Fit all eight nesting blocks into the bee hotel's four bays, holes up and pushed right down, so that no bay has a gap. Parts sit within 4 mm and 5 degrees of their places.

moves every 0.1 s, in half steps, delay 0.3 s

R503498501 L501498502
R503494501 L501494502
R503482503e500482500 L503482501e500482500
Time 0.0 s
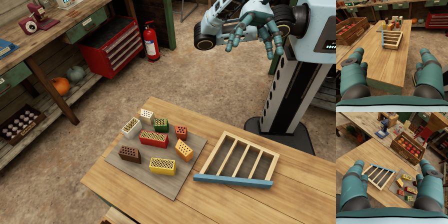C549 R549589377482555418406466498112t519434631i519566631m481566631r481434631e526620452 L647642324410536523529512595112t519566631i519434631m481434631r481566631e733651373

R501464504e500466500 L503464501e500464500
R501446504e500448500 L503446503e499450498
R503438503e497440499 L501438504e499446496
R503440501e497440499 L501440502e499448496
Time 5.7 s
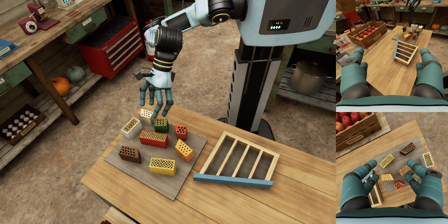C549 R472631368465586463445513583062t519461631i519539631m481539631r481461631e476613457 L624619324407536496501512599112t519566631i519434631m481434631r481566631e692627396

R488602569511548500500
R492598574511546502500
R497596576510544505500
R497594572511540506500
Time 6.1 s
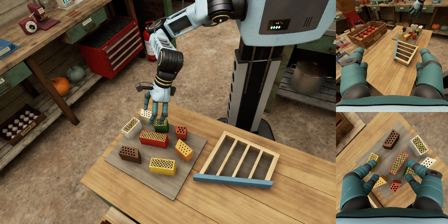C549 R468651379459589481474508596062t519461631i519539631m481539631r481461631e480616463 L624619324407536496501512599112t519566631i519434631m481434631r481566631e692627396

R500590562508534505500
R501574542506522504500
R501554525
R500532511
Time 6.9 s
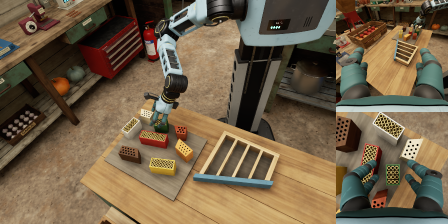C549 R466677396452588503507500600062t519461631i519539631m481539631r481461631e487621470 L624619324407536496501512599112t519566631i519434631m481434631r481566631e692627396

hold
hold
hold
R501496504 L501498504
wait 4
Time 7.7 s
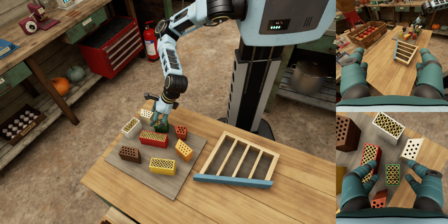C549 R467678396453588503507500600062t519461631i519539631m481539631r481461631e487621470 L624619324407536496501512599112t519566631i519434631m481434631r481566631e692627396

R500514504
R498530505499500498500
R500536504
R501532504
hold
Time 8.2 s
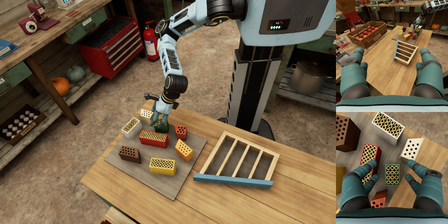C549 R466679396453588503507500600062t519461631i519539631m481539631r481461631e487621471 L624619324407536496501512599112t519566631i519434631m481434631r481566631e692627396

R501508502
hold
hold
hold
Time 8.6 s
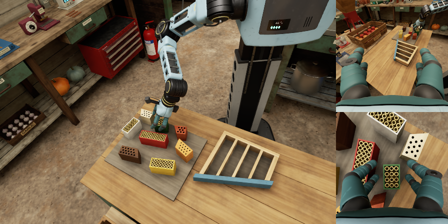C549 R466684397453588503507500600062t519461631i519539631m481539631r481461631e487621470 L624619324407536496501512599112t519566631i519434631m481434631r481566631e692627396

R501500502t500512500i500488500m500488500r500512500
R500502500
Rt500512500i500488500m500488500r500512500
Rt500512500i500488500m500488500r500512500
Rt500503499i500495499m500495499r500505499
Rt500505499i500491498m500491498r500509498
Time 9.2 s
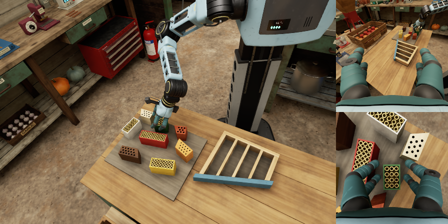C549 R466684397453588503507500600047t519469631i519532631m481532631r481468631e487622470 L624619324407536496501512599112t519566631i519434631m481434631r481566631e692627396

R501500502t500506497i500488496m500485495r500515495
Rt500508498i500487496m500483495r500517495
Rt500506498i500491497r500516495
Rt500502499
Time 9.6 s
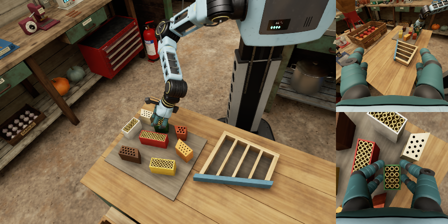C549 R466685396453588503507500600029t519477631i519523631m481526631r481474631e487622470 L624619324407536496501512599112t519566631i519434631m481434631r481566631e692627396

Ri500499499
hold
hold
hold
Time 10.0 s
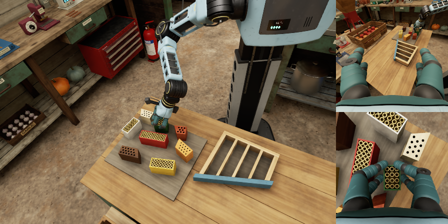C549 R466685396453588503507500600010t519485628i519511627m481526631r481475631e487622470 L624619324407536496501512599112t519566631i519434631m481434631r481566631e692627396

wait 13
R501482502
R501462502
R503430501
R511408496500498500500
R536406476501490502500e475482480
R564422454501480502500e449462451 L503500503
R589452436502472499500e427438416
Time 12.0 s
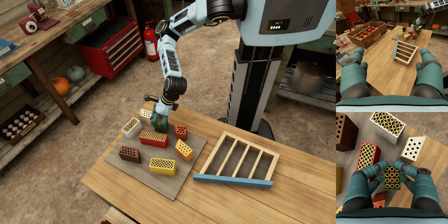C549 R466679396454588503507501600010t519484628i519511627m481526631r481475631e487620471 L624619324407536497501512599112t519566631i519434631m481434631r481566631e692627396

R603476428502468499500e420422387
R601492433501470497500e433420376
R592498443499474498500e457440382
R585498448499474498500e491504409
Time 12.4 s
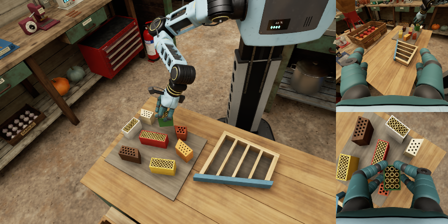C549 R476665389453588498497501600010t519484628i519511627m481526631r481475631e480614464 L624619325407536496501512599112t519566631i519434631m481434631r481566631e693627396

R593498445499472498500e523566420
R606498436499468498500e540590414
R617498431499466498500e546580401
R619496431499464498500e548558396
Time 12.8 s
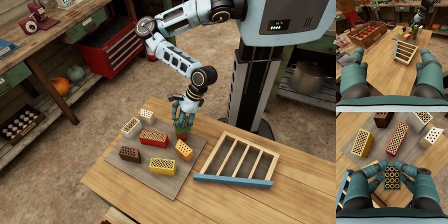C549 R492664378454588490480500598010t519484628i519511627m481526631r481475631e471605443 L624619324407536496501511599112t519566631i519434631m481434631r481566631e693627396

R621496435499464498500e549538393
R620498439499464498500e550520391
R621498441499466498500e553506392
R620498443499466498500e557494392
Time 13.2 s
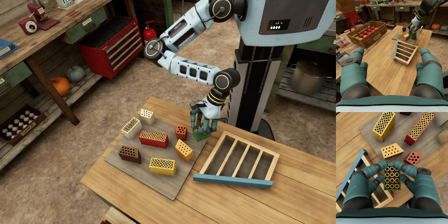C549 R512664367457588482461500592010t519484628i519511627m481526631r481475631e479620428 L624619325407536496501512599112t519566631i519434631m481434631r481566631e693627396

R621498447499466498500e561482395
R622500449499464498500e564474398
R623500451499464498500e567462401
R620506454499464498500e570456409
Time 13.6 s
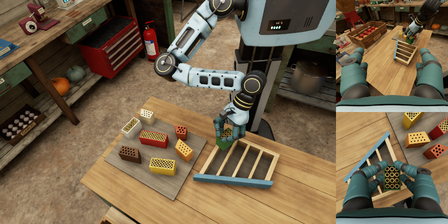C549 R534664356462588473442500582010t519484628i519511627m481526631r481475631e489622408 L624619325407536496501512599112t519566631i519434631m481434631r481566631e693627396

R612518457499466498500e571454422
R592530467499472498500e562470444
R560540479
R531540490
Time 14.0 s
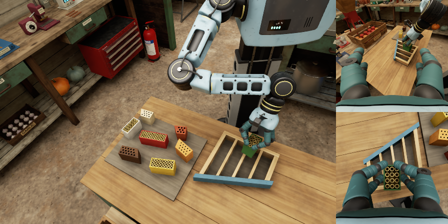C549 R553664347467588467428499569010t519484628i519511627m481526631r481475631e501617391 L624619324407536496501512599112t519566631i519434631m481434631r481566631e693627396

R512530498499498496500
R503518501
R499510503
hold
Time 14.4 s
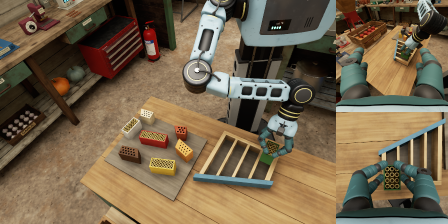C549 R569670341472588462418499558010t519484628i519511627m481526631r481475631e511614383 L624619324407536496501512599112t519566631i519434631m481434631r481566631e693627396

hold
hold
hold
hold
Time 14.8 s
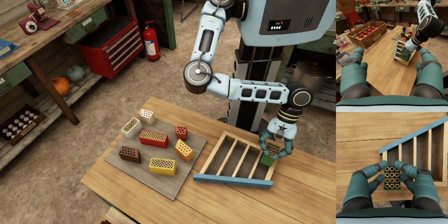C549 R569673341473588461418500557010t519484628i519511627m481526631r481475631e511615384 L624619325407536496501512599112t519566631i519434631m481434631r481566631e693627396

hold
R497498503
hold
hold
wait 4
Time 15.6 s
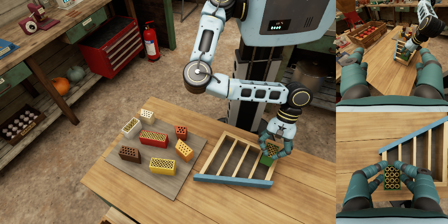C549 R569673342473588461418501557010t519484628i519511627m481526631r481475631e511615384 L624619324407536496501512599112t519566631i519434631m481434631r481566631e693627396

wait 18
R497502499501500502500
R495506498
R496508500
R496510501
R499516503
R499524503
R500534504
